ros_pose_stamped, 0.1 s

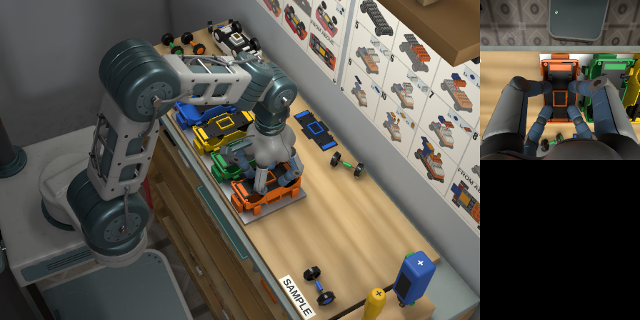R 439 -108 94, 0 0 -100, 65 76 0, 49, tips 0 -34 157, 35 0 158, 0 34 157, -34 0 157. Base. Camera 51 -813 1135, 26 57 -78, 91 -42 0
pose: {position: {x: 0.4394, y: -0.1084, z: 0.0941}, orientation: {x: -0.345, y: -0.939, z: 0.000, w: 0.002}}
gripper: {position: 0.0488}
thumb: {thumb_x: 0.0000, thumb_y: -0.0336, thumb_z: 0.1572}
index: {index_x: 0.0347, index_y: 0.0000, index_z: 0.1575}
middle: {middle_x: 0.0000, middle_y: 0.0342, middle_z: 0.1574}
ring: {ring_x: -0.0344, ring_y: 0.0000, ring_z: 0.1572}
base: {forward: 0.0000, left: 0.0000, turn_left: 0.000}

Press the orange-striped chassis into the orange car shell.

pose: {position: {x: 0.4394, y: -0.1084, z: 0.0990}, orientation: {x: -0.345, y: -0.939, z: 0.000, w: 0.001}}
gripper: {position: 0.0528}
thumb: {thumb_x: 0.0000, thumb_y: -0.0366, thumb_z: 0.1572}
index: {index_x: 0.0367, index_y: 0.0000, index_z: 0.1575}
middle: {middle_x: 0.0000, middle_y: 0.0371, middle_z: 0.1574}
ring: {ring_x: -0.0374, ring_y: 0.0000, ring_z: 0.1572}
base: {forward: 0.0001, left: 0.0000, turn_left: 0.000}
